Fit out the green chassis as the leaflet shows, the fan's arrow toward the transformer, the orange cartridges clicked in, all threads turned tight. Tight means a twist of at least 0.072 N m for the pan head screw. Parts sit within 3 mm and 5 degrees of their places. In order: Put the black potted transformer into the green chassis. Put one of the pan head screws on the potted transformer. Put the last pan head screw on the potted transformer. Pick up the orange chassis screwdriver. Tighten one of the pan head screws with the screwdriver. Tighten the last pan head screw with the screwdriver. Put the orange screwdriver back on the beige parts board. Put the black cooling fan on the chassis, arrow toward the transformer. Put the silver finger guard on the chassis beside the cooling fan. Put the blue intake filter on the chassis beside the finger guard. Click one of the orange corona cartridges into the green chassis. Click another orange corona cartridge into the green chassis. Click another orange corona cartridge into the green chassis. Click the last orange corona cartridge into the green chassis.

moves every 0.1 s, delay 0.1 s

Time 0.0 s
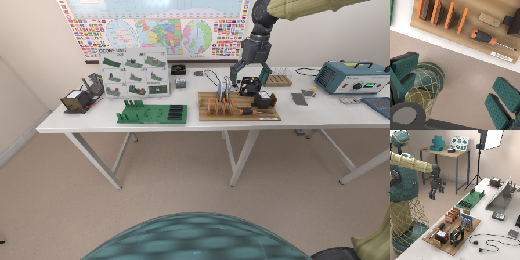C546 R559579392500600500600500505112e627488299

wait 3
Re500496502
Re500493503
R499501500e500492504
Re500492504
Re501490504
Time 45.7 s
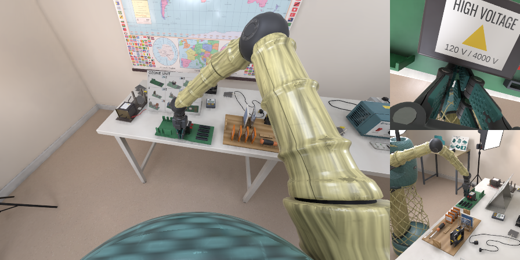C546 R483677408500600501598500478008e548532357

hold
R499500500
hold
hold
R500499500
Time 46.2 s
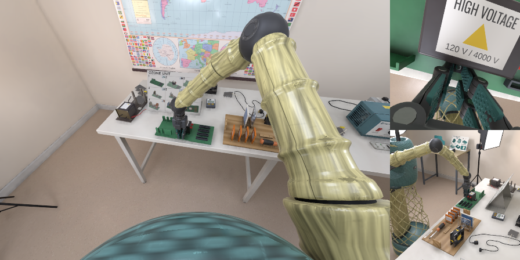C546 R483677408500600501598500478016e548532357

R500495500
R500489500
R500476499
R500463499
R503453500500499500500e517473488
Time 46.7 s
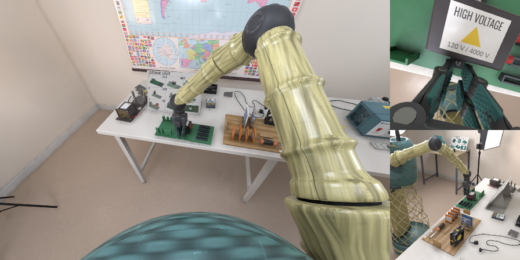C546 R483667408500600501598500478016e550524354

R506449499499497500503e523473487
R515450499499495500500e528472486
R524454498500492500504e535473485
R535463497500488500500
R545473495499485500500
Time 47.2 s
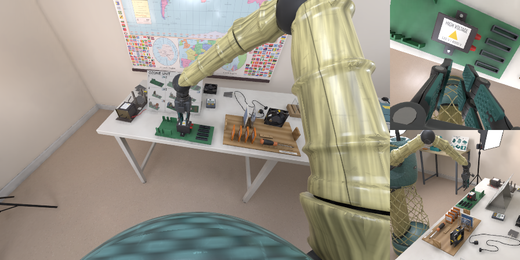C546 R494642407500600502600500491021e567510347

R551485495499483500500e551493488
R553494496499483500505e552500490
R554499495499482499500e551504490
R554501495499482499500e550505489
R553502494500482500503e549506487
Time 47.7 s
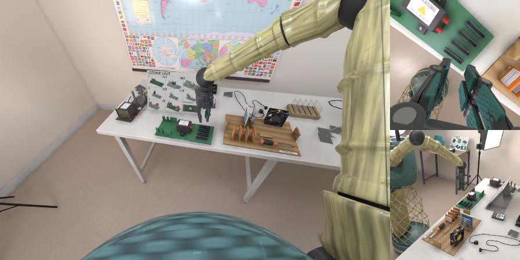C546 R522638404500600500597500524026e595509340

R553502495500482500506e548507485
R554502495500482499500e547509483
R554501495499483499500e546510482
R553501495499482499500e545510480
R553502495500482500505e544511478
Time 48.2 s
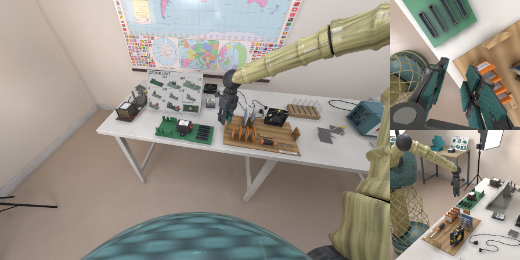C546 R552639401500600500584500555032e622514330

R553502495500482500500e543513476
R553501495500482499500e542514475
R553501495500482499503e539514475
R553501495500483499506e537515474
R553501495500483499500e535516473
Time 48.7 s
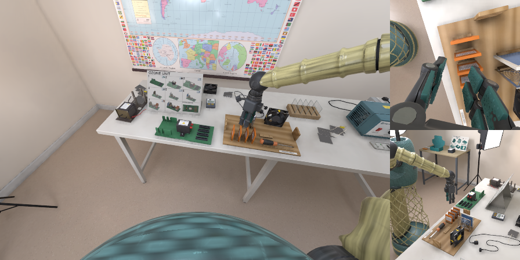C546 R581640398500600500560500580043e645522316

R552501495500482500500e534517472
R553502495500482500500e532518472
R553504495500483499505e529519473
R549512496500484499500e524521479
R543524496499485499500e519522486
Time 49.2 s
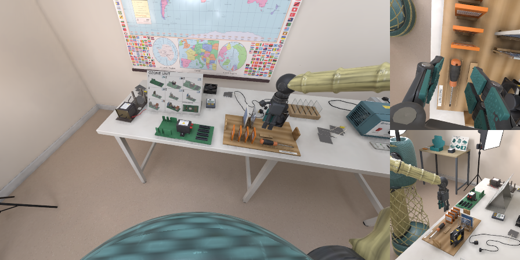C546 R610643396499600500531500595048e662533301

R531534497500489499500e511521496
R517539499500494499500e504516504
R507533500500497499500e500512508
R501522500
R499511499
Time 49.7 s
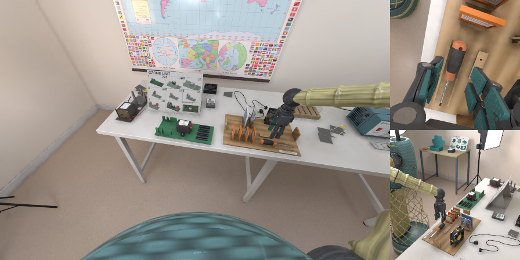C546 R620661395500600499519501598048e665541302

hold
hold
hold
R499503500
R499507500
